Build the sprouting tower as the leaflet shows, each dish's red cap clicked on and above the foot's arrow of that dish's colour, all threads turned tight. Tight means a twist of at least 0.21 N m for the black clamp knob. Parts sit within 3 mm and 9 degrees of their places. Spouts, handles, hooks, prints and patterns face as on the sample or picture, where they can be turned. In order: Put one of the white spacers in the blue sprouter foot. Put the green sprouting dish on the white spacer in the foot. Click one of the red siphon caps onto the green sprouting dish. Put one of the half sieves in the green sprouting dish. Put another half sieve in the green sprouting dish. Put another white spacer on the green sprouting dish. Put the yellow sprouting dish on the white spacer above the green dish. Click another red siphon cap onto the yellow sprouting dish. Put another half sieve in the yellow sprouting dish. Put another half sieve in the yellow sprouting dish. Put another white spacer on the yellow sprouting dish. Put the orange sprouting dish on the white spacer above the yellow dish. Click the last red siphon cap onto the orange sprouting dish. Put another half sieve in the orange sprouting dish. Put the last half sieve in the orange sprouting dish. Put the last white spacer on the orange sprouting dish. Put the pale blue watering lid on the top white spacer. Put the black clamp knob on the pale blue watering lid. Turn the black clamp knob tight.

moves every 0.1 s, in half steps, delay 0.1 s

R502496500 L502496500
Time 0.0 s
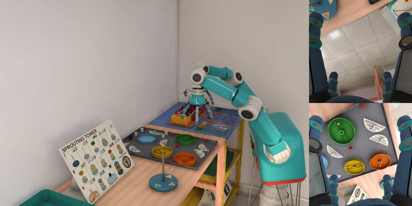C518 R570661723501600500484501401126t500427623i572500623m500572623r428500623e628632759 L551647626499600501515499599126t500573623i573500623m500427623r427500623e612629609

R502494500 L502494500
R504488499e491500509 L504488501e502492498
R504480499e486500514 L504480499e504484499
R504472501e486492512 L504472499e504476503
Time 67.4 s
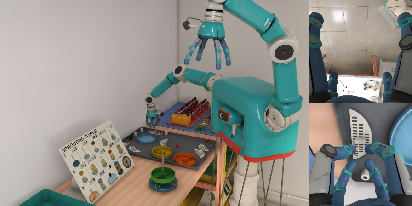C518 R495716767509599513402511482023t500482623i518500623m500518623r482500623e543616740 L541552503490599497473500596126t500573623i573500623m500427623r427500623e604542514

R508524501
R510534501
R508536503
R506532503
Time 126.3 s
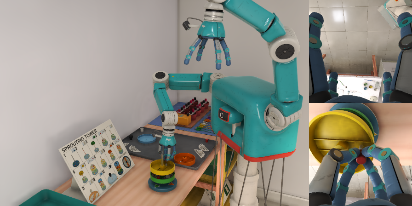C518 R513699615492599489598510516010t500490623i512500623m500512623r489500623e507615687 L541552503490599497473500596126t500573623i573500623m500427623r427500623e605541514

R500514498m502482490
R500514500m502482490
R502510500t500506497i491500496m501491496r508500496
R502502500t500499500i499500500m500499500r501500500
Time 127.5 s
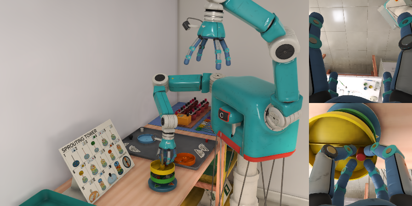C518 R512703614492599489598510516022t500482623i517500622m500517622r482500623e507618685 L541552503490599497473500596126t500573623i573500623m500427623r427500623e605541514

R502480500498500502500i506500502m500505501
R501482496491500505500i502500501m500501501
R501488496489500506500i499500500m500498500
R501492496491500507500i496500500m500496500
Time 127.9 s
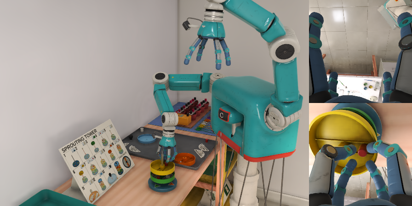C518 R513699614490598485598512516026t500482623i522500623m500522623r482500623e508616687 L541552503490599497473500596126t500573623i573500623m500427623r427500623e605541514

R498494498493500505500
Ri497500500
hold
hold
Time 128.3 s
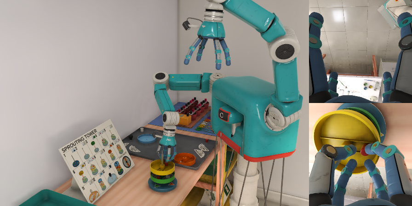C518 R512699614487597481598516515023t500482623i518500623m500518623r482500623e508617689 L541552503490599497473500596126t500573623i573500623m500427623r427500623e605541514

Rt500504500i495500500m500495500r505500500
Ri495500500
Rt500504500i494500500m500495500r505500500
Rt500504501i494500500m500495500r506500500
Rt500504501i494500500m500495500r505500500
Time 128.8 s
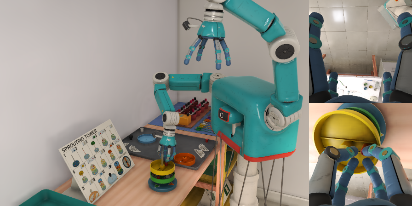C518 R512699614487597481598516515014t500486623i513500624m500513623r487500623e508617689 L541552503490599497473500596126t500573623i573500623m500427623r427500623e605541514

Rt500505500i494500500m500495500r506500500
Rt500506499i494500499m500494499r506500499
Rt500506499i494500499m500494499r506500499
Rt500506499m500494499r505500499
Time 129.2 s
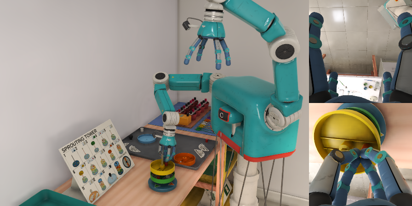C518 R512699614487597481598516515004t500491624i508500624m500509624r492500624e508617689 L541552503490599497473500596126t500573623i573500623m500427623r427500623e605541514

Rt500502499i496500498m500496498r504500498
Rt500505497i491500496m500492496r508500496
Rt500506497m500492496r509500496
Ri491500496r508500496
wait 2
R500506500
R500512500
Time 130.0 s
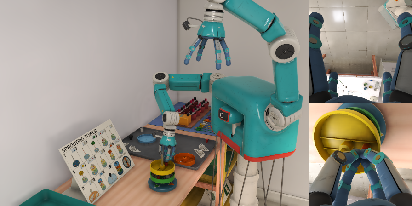C518 R512699614487597481598516515002t500493624i506500625m500508624r493500624e508617689 L541552503490599497473500596126t500573623i573500623m500427623r427500623e605541514

R502516500
R502520500t500505497i492500496
R502526500i493500496m500493496
R500530500
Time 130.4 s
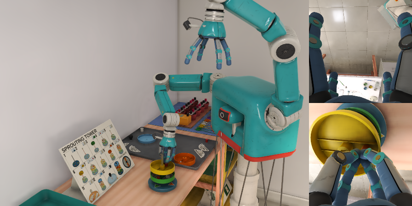C518 R512701613487597481597516515002t500493624i506500624m500507624r493500624e508618689 L542552503490599497473500596126t500573623i573500623m500427623r427500623e605541514

Rr507500496
hold
Rt500504497m500494497
Ri494500498m500494498
R500526502
R500514502m500495498
R502498502t500504498i495500498r506500497
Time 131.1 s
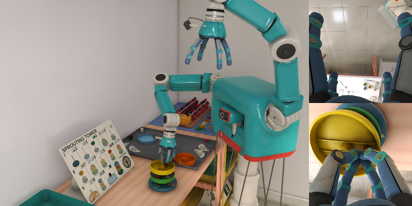C518 R512701613487597481597516516002t500492623i505500623m500507622r494500624e508618688 L542552503490599497473500596126t500573623i573500623m500427623r427500623e605541514

R505478509t500500499i500500499m500499499r502500498
R510460516t500493500i508500500m500507500r494500499
R511458524498508500500t500489500i513500500m500511500r489500500
R506468531499516496500m500511500r489500500
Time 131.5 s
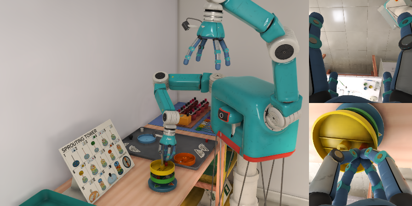C518 R513697615488597482598515515006t500490623i508500623m500509623r492500623e508615691 L541552503490599497473500596126t500573623i573500623m500427623r427500623e605541514

R497482536499526492500t500495500m500507500
R491492537499534492500i503500500r496500500
R488496539499536492500
R487498536499536492500
